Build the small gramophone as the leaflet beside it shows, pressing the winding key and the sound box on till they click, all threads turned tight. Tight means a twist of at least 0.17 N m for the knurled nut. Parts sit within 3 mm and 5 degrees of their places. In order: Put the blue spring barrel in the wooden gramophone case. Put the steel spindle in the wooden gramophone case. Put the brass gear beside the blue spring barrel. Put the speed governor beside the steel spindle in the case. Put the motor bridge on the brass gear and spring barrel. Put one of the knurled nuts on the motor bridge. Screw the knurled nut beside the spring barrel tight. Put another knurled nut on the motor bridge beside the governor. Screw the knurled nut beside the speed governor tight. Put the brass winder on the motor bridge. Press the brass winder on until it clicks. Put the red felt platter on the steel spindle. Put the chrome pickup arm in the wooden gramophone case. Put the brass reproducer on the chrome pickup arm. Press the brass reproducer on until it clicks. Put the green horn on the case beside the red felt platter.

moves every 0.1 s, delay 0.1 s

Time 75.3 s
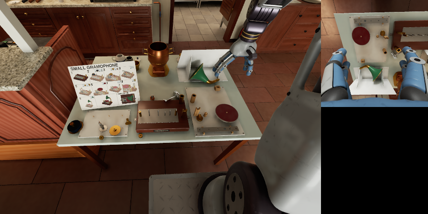C553 R587599382501600501400501496126t518426647i518574647m482574647r482426647e566480308 E497553

hold
R500498500t500504500i500496500m500496500r500504500
R500495500t500507500i500493500m500493500r500507500
R500490500t500510500i500490500m500490500r500510500
R500485500t500510500i500490500m500490500r500510500
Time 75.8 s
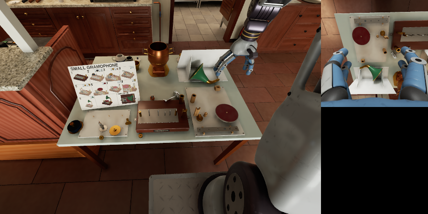C553 R587596382501600501400501496117t518433647i518566647m482566647r482434647e566480307 E497553

R500484500t500509500i500490500m500490500r500510500
R500488501t500507500i500490500m500490500r500510500
R500494500t500505500i500496500m500496500r500504500
Rt500505500i500496500m500496500r500504500
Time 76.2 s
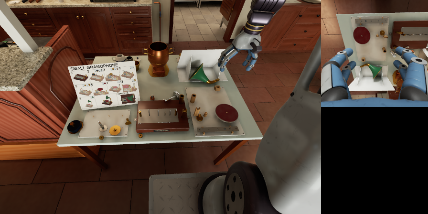C553 R587591382501600501400501496096t518444647i518555647m482555647r482445647e565478305 E497553

Rt500498500
R500500500t500508501i500480500m500480500r500520500
Rt500498500i500500499m500500499r500500499
R500501501t500502499i500501499m500501499r500499499
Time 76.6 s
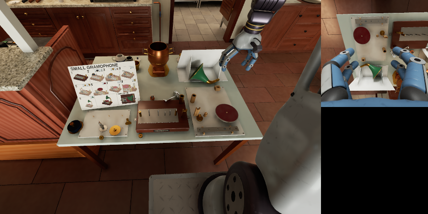C553 R587591382501600501400501496081t518448648i518545647m482545647r482455647e565478305 E497553

R500505502t500500499e500504503
R499510503i500503500m500503500r500497500e499507505
R499515503e498510506
R500518501e498512506
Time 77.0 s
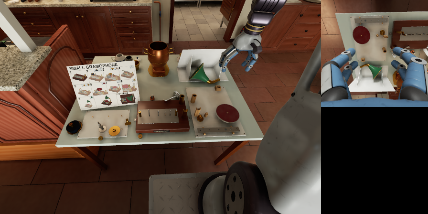C553 R587592380501600501400501496088t518448647i518552647m482552647r482448647e565477303 E497553

R501523501e499515507
R501525500e499516507
R500524500e498516506
R500521500e498516505
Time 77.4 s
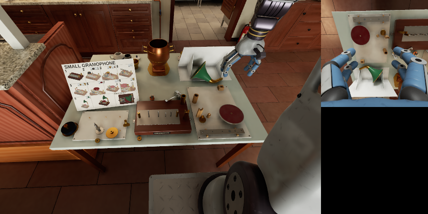C553 R587593372500600501400501496088t518448647i518552647m482552647r482448647e564475299 E497553

R500520500e498516504
R500520500e498516504
R500521499e498516504
R500520499e498516503
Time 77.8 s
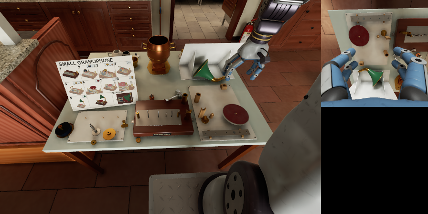C553 R588593366501600501400501496088t518448647i518552647m482552647r482448647e564472294 E497553

R500520499e498517503
R500521499e498517503
R500521499e498517503
R500520499e498517503
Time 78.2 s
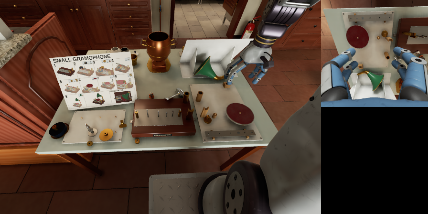C553 R588593360501600501400501496088t518448647i518552647m482552647r482448647e563471290 E497553

R500519500e498517502
R500519500e498518502
R500521499e499518502
R500521499e499518502
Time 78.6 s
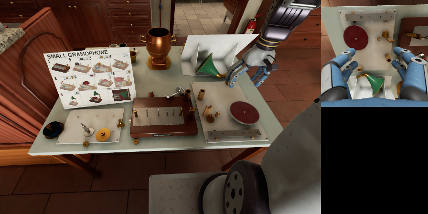C553 R588593356501600501400501496088t518448647i518552647m482552647r482448647e563470287 E497553

R500520499e499518502
R500520499e499518502
R500519499e499518501
R500520499e499518501
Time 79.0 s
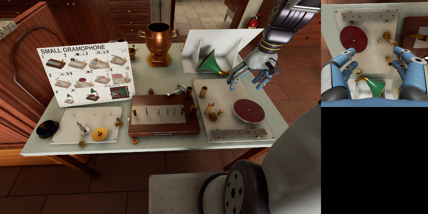C553 R588593353501600501400501496088t518448647i518552647m482552647r482448647e563468285 E497553

R500519499e499518500
R500515499e498518498
R500510499e498514497
R500506499e499507499
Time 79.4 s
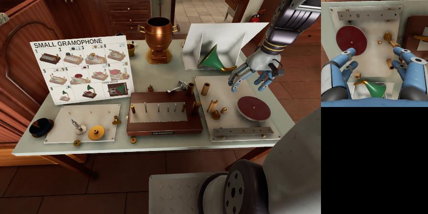C553 R588591349500600501400501496088t518448647i518552647m482552647r482448647e562467282 E497553

hold
hold
hold
hold
B500502500
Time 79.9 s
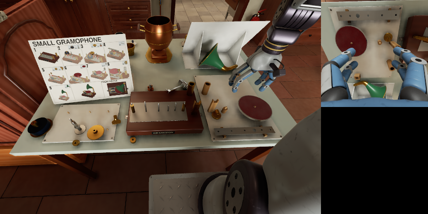C553 R589591349501600501400501496088t518448647i518552647m482552647r482448647e562467282 E497553

B500511500
B500526500
B500540500
B500547500
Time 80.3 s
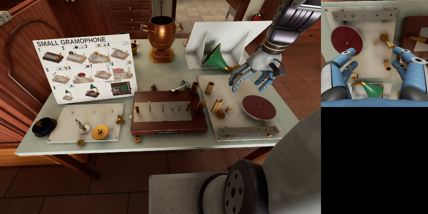C553 R588591349500600501400500496088t518448647i518552647m482552647r482448647e562468282 E497553

B501545501
B501535501
B500519500
hold
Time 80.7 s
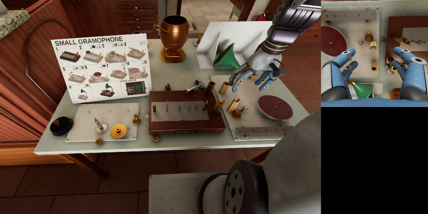C553 R589591349501600501400501496088t518448647i518552647m482552647r482448647e563468282 E498553

hold
hold
hold
hold
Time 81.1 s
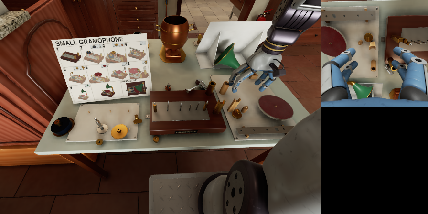C553 R589591349501600501400501496088t518448647i518552647m482552647r482448647e562468282 E497553

R499500500
R493500499500501500500
R485500498
R472500497500502499500
R460500495500504499500
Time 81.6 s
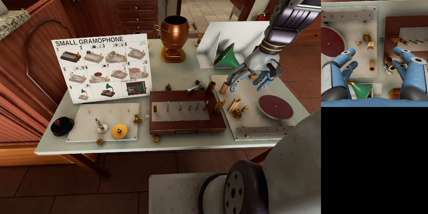C553 R584591349501600501400501497088t518448647i518552647m482552647r482448647e559467280 E497553

R451500494500505500500
R448500494500506500500
R447500494500506500500
R447500494500505500500
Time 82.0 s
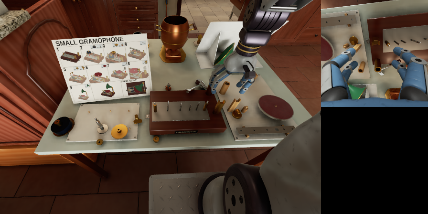C553 R562591346502600501400502505088t518448647i518552647m482552647r482448647e552465275 E497553

R446501494500505500500
R446500494500505500500
R446500494500505500500
R446500494500506500500
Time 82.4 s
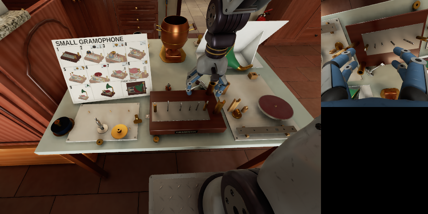C553 R539591344503600501401503513088t518448647i518552647m482552647r482448647e546465274 E497553

R446500494500506500500
R446500494500505500500
R446500495500505500500
R446500494500505500500
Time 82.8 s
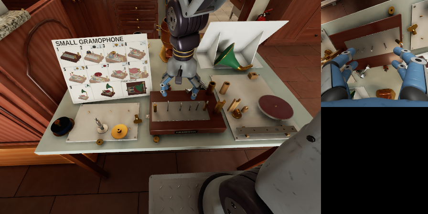C553 R515591341505600501402504521088t518448647i518552647m482552647r482448647e539466276 E497553

R446500494500505500500
R446501495500506500500
R446501495500506500500
R446500494501505500500
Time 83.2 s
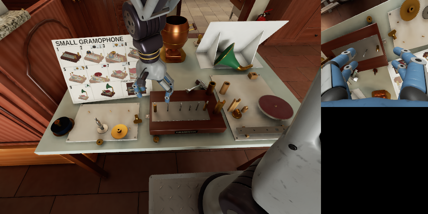C553 R492591338506600501405506529088t518448647i518552647m482552647r482448647e528468279 E497553

R447500494501505500500
R447500494500505500500
R446501494500505500500
R446501494500505500500
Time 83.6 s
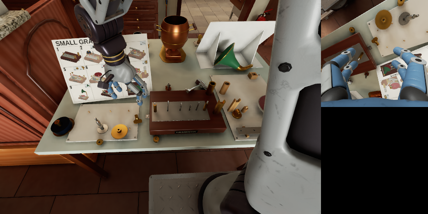C553 R471591336507600501407506536088t518448647i518552647m482552647r482448647e519471282 E497553

R447503495500506500500
R447505495500506500500
R447509494501505500500
R448514494501505500500
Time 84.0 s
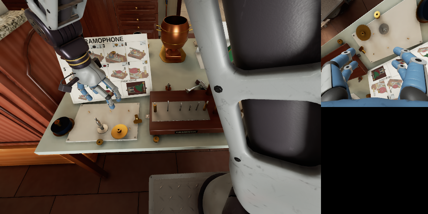C553 R445593333508600501411507545088t518448647i518552647m482552647r482448647e501480286 E497553

R450519494500505500500
R451523495500506500500
R452526495501506500500
R453527495501505500500
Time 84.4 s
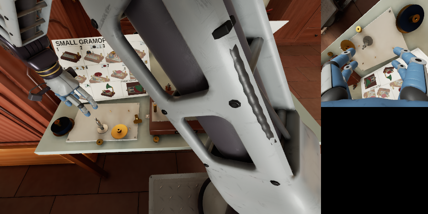C553 R423601331509600501415507552088t518448647i518552647m482552647r482448647e485493289 E497553

R453527495501505501500
R454527495501505500500
R456525495500505500500
R461523495500504500500
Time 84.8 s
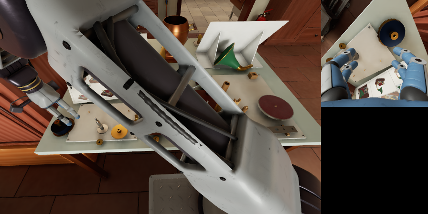C553 R402613328510599501419508559088t518448647i518552647m482552647r482448647e470511290 E497553

R472516496501503501500
R483510498501502501500
R492504500
hold
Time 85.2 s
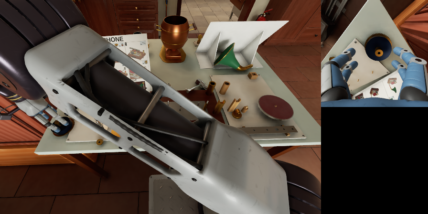C553 R391619327510600501422507562088t518448647i518552647m482552647r482448647e464519290 E497553

R500500500500500500500
hold
hold
R498504502500498500500
R497510503500496500500
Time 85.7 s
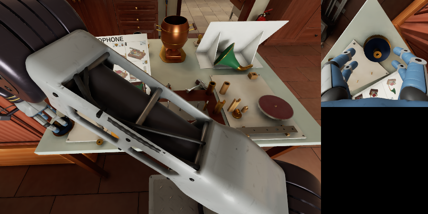C553 R391619327510600501422507562088t518448647i518552647m482552647r482448647e463520290 E497553

R498519503500496500500
R499524502500497501500
R501523502
R501516501
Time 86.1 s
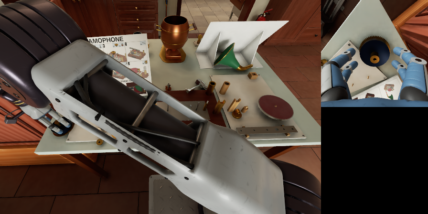C553 R390628328509600502419507558088t518448647i518552647m482552647r482448647e462525292 E497553

R501509500
hold
hold
Rt500503500i500498500m500498500r500502500
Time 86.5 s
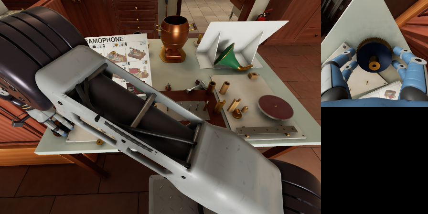C553 R391631328509600502419506558088t518448647i518552647m482552647r482448647e461526292 E497553

Rt500506500i500495500m500495500r500505500
hold
Rt500503500i500495500m500495500r500505500
Ri500495500m500495500r500505500
Ri500495500m500495500r500505500
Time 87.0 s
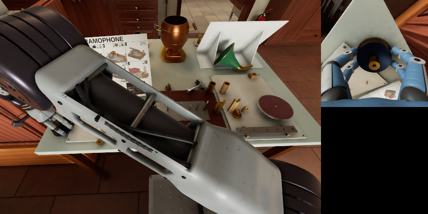C553 R391631328509600502419506558077t518454647i518546647m482546647r482454647e461526292 E497553

Rt500502500i500495500m500495500r500505500
Rt500503500i500495500m500495500r500505500
Rt500504500i500495500m500499500r500501500
Rt500499500i500499500m500499500r500501500
Rt500513499i500480497m500480497r500520497
Rt500527495i500462490m500460490r500540490
Rt500537490i500450481m500449481r500551481
hold
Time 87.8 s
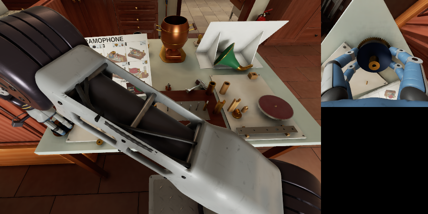C553 R391631328509600502419506558067t519458646i518540646m482541646r482459646e461526292 E497553

Ri500451481
Rt499534491
hold
R500499500
R500494500
R500486500
R504475501
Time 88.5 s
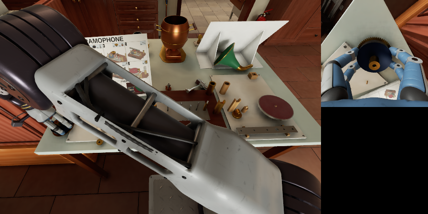C553 R391630328509600502419507558066t519458646i518540646m482541646r482460646e461526292 E497553

R511466502
R523461503499501500500
R533461504499502501500
R538463506
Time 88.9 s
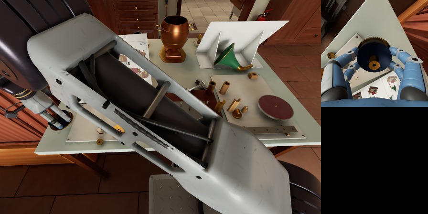C553 R400614330508600501419506559065t520459646i518540646m482540646r482460646e470510291 E497553

R539463505500501501500
R541465506500502501500
R543468506
R546475506500502500500
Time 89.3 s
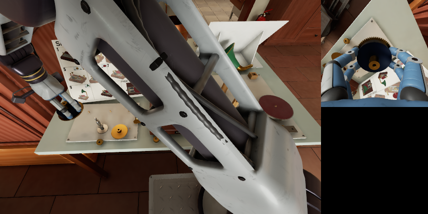C553 R418600332506600501420504560065t520459646i518540646m482540646r482460646e485493289 E497553

R548481506500502501500
R550488507
R551493507500502500500
R552496507499502500500
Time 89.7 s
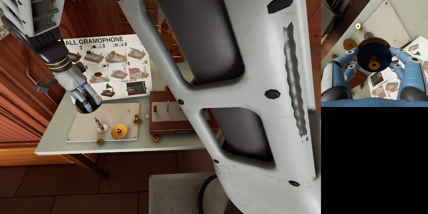C553 R437595335505600501422503562065t520459646i518540646m482540646r482460646e497484288 E497553

R552497507499501501500
R552498507500501501500
R552498507500502501500
R552499507
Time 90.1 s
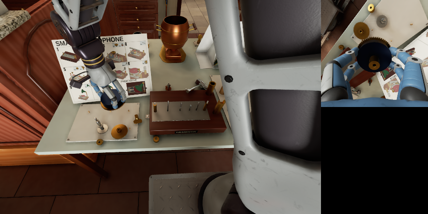C553 R459594338503600500423502564065t520459646i518540646m482540646r482460646e511476286 E497553

R552500507500502500500
R552501507500502500500i501451481m501452482r501549482
R551502507500502501500i501451481m501452482r501549482
R551504506i501451481m501452482r501549482
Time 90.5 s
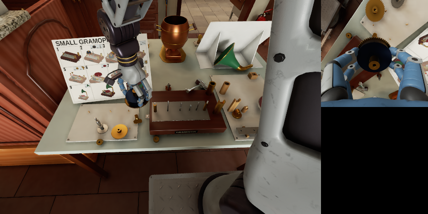C553 R485596341501600500425501566065t520459646i518540646m482540646r482460646e526470284 E497553

R551505506500501501500i501451481m501452482r501549481
R548505506500501501500i501451481m501452482r501549481
R542505506500502500500i501451481m501452482r501549482
R530503504i502451481m502452482r502549482
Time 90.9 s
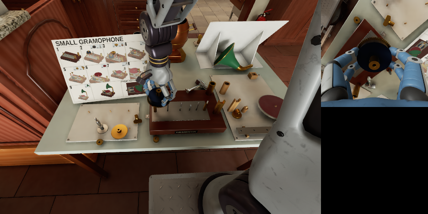C553 R504598344500600500426500567065t520459646i518540646m482540646r482460646e533469284 E497553

R518501503i502451481m502452482r502549482
R508500501500500500500i502451481m502452482r502549481
Ri502451481m502452482r502549481
R500498500i502451481m502452482r502549482
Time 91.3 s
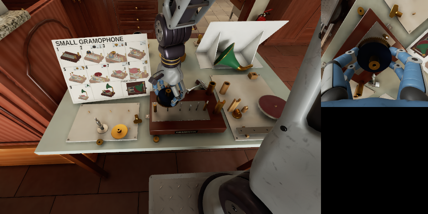C553 R511600344500600500427500568065t520459646i518540646m482540646r482460646e536469284 E497553

Ri502451481m502452482r502549482
Ri502451481m502452482r502549482
R500501500i502451481m502452482r502549481
R501503500i502451481m502452482r502549481
R502504501500500499500i502451481m502452482r502549482
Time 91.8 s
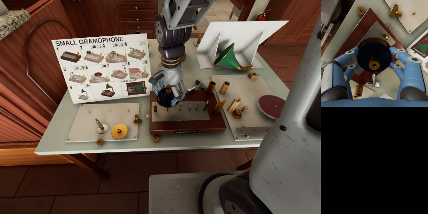C553 R511600345500600500427500568065t520459646i518540646m482540646r482460646e536469285 E497553

R502503501i502451481m502452482r502549482
R501504500501500500500i502451481m502452482r502549481
R500504500i502451481m502452482r502549481
R500504500i502451481m502452482r502549481
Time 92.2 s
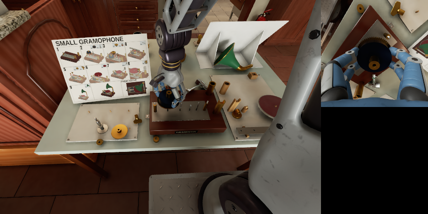C553 R512603345500600501427500568065t520459646i518540646m482540646r482460646e535470287 E497553

R500504500i502451481m502452482r502549482
R500504500i502451481m502452482r502549482
R500503501i502451481m502452482r502549481
Ri502451481m502452482r502549482
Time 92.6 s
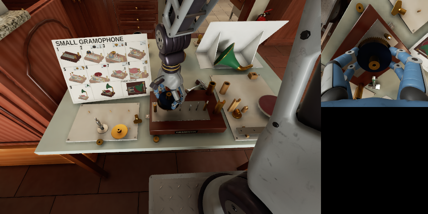C553 R512605345500600501427500568065t520459646i518540646m482540646r482460646e534470288 E497553

Ri503451481m503452482r503549481
Ri503451481m503452482r503549481
Ri503451481m503452482r503549481
R500502501i503451481m503452482r503549482
R500508501i503451481m503452482r503549482
R500515501i503451481m503452482r503549482
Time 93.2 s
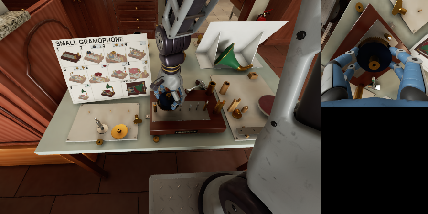C553 R512606345500600501427500568065t520459646i518540646m482540646r482460646e534470289 E497553

R501522501i503451481m503452482r503549482
R501525501i503451481m503452482r503549482
R500524501i503451481m503452482r503549481
R500519501i503451481m503452482r503549481
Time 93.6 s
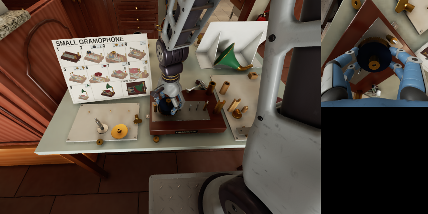C553 R512616345500600501427500568065t520459646i518540646m482540646r482460646e531474295 E497553

R500512501i503451481m503452482r503549482
R500506501i503451481m503452482r503549482
Ri503451481m503452482r503549482
Rt498534491i503451481m503452482r503549482
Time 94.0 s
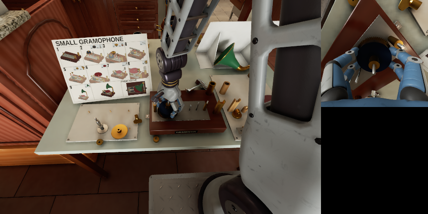C553 R511621345500600501427500568065t520459646i518540646m482540646r482460646e529477300 E497553

Ri503451481m503452482r503549482
Ri503451481m503452482r503549482
R500498500i504451481m504452482r504549482
Ri504451481m504452482r504549482
Ri504451481m504452482r504549482
Ri504451481m504452482r504549482
R500500500t499521496i503468492m503469492r503532492
Rt500504500i500494500m500494500r500506500
Rt500499500i500500501m500500501r500500501
Ri500501500m500501500r500499500
Rt499500500
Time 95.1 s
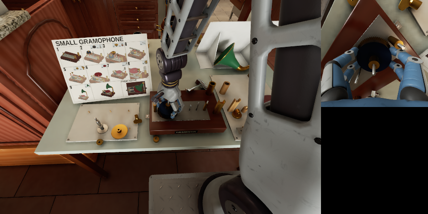C553 R511621345500600501427499568070t520456646i518542647m482542647r482457647e529477300 E497553

Rt499500500i500500499m500501500
Rt500497500i500503500m500503500r500497500
Rt500494500i500507500m500507500r500494500
Rt499494500i500508500m500508500r500493500
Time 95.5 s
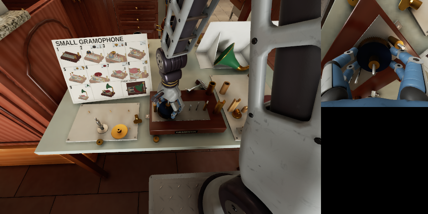C553 R511621345500600501427500568074t519454646i518544646m482544647r482456647e529477300 E497553

Rt499498500i500504500m500504500r500496500
Rr500499500
hold
Rt500501500
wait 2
R501494500
R501485501t500501500i500498500m500498500r500502500
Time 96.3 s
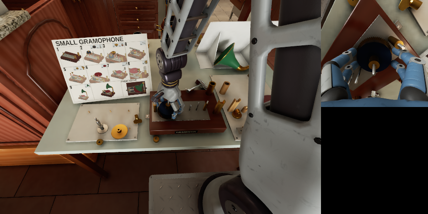C553 R512621345500600501427500568082t519451646i518549647m482549647r482451647e530476300 E497553

R499473500t500505500i500495500m500495500r500505500
R495464499t500508500i500491500m500492500r500508500
R486459497500498500500t500510500i500489500m500490500r500510500
R476460495500496500500t500508500i500488500m500489500r500512500
